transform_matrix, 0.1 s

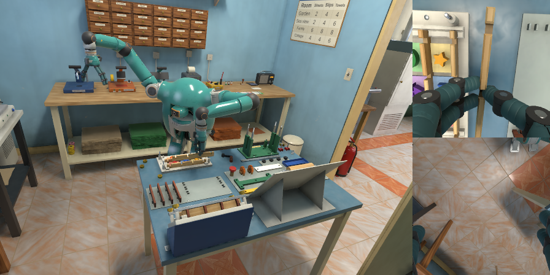R 373 -481 408, 0 0 -100, 0 100 0, 126, tips 0 -75 146, 12 74 147, -12 74 147. L 481 224 129, -2 1 -100, 82 57 -1, 1, tips 0 10 145, 12 -8 146, -12 -8 146. Base. Camera 1600 472 805, -88 -17 -45, -24 97 9
right matrix: -1.000 0.001 0.001 0.373 0.001 1.000 0.001 -0.481 -0.001 0.001 -1.000 0.408; gripper: 0.126; thumb: 0.000 -0.075 0.146; index: 0.012 0.074 0.147; middle: -0.012 0.074 0.147
left matrix: -0.570 0.821 -0.017 0.481 0.821 0.571 0.013 0.224 0.020 -0.006 -1.000 0.129; gripper: 0.001; thumb: 0.000 0.010 0.145; index: 0.012 -0.008 0.146; middle: -0.012 -0.008 0.146
base: 0.000 0.000 0.000

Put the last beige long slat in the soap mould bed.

left matrix: -0.575 0.817 -0.034 0.437 0.817 0.576 0.012 0.183 0.029 -0.021 -0.999 0.128; gripper: 0.000; thumb: 0.000 -0.009 0.134; index: 0.012 0.008 0.139; middle: -0.012 0.007 0.139
